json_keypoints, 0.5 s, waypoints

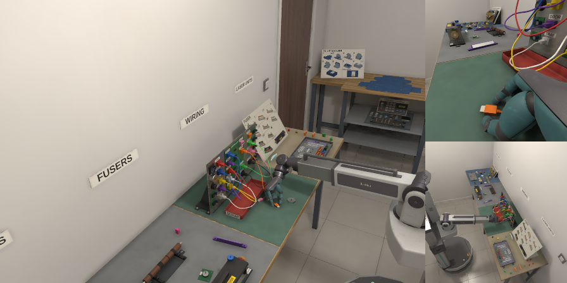R 647 -36 864, -39 49 -78, 78 62 0, 11, tips 18 27 122, 16 69 123, 6 36 87, -9 31 79, -18 32 70. Base. Camera 397 1299 1964, 35 -81 -47, -93 -37 -6
{"arm": {"points": [694.4, -95.6, 957.6, 635.1, -46.1, 864.5, 659.3, -26.8, 864.5], "thumb": [17.7, 26.7, 121.7], "index": [15.8, 68.8, 123.1], "middle": [6.0, 36.4, 86.6], "ring": [-9.1, 31.2, 79.0], "little": [-17.8, 32.1, 69.9]}, "base": [0.0, 0.0, 0.000]}

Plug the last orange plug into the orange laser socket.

{"arm": {"points": [692.2, -92.7, 953.1, 637.1, -40.1, 859.9, 652.8, -27.7, 859.8], "thumb": [14.5, 31.0, 121.9], "index": [15.5, 62.5, 122.1], "middle": [6.0, 36.5, 86.2], "ring": [-9.2, 31.1, 77.4], "little": [-17.4, 32.6, 70.2]}, "base": [0.0, 0.1, 0.000]}
